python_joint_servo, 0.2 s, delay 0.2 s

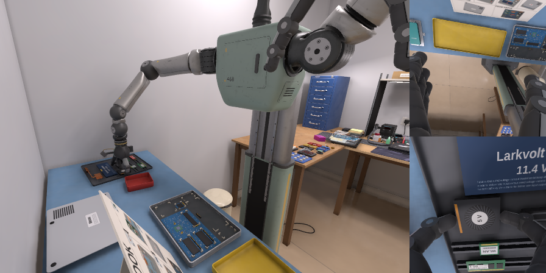R joints 82 65 -129 84 -43 0 -162, 431 -501 9, 1 0 -100, 5 -100 0, 55, tips 0 -37 132, 23 103 129, 0 36 134, -23 101 131. L joints -5 138 21 116 -74 47 -135, 411 364 513, 0 0 -100, 0 -100 0, 126, tips 0 76 145, 23 -74 147, 0 -74 147, -23 -74 147. Torso joints 852. Base. Camera 690 464 482, -62 -73 -28, -77 64 3
right.servo_j([1.425, 1.130, -2.247, 1.471, -0.754, 0.008, -2.823])
right.gripper.move(0.055)
right.move_thumb(0.000, -0.037, 0.132)
right.move_index(0.023, 0.103, 0.129)
right.move_middle(0.000, 0.036, 0.134)
right.move_ring(-0.023, 0.101, 0.131)
left.servo_j([-0.091, 2.412, 0.373, 2.031, -1.287, 0.826, -2.348])
left.gripper.move(0.126)
left.move_thumb(0.000, 0.076, 0.145)
left.move_index(0.023, -0.074, 0.147)
left.move_middle(0.000, -0.074, 0.147)
left.move_ring(-0.023, -0.074, 0.147)
torso.move(0.852)
base.move(0.000, 0.000, 0.000)

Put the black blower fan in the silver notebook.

right.servo_j([1.414, 1.123, -2.249, 1.463, -0.743, 0.006, -2.821])
right.gripper.move(0.036)
right.move_thumb(0.000, -0.031, 0.128)
right.move_index(0.023, 0.102, 0.129)
right.move_middle(0.000, 0.030, 0.130)
right.move_ring(-0.023, 0.103, 0.128)
left.servo_j([-0.091, 2.414, 0.374, 2.030, -1.288, 0.828, -2.349])
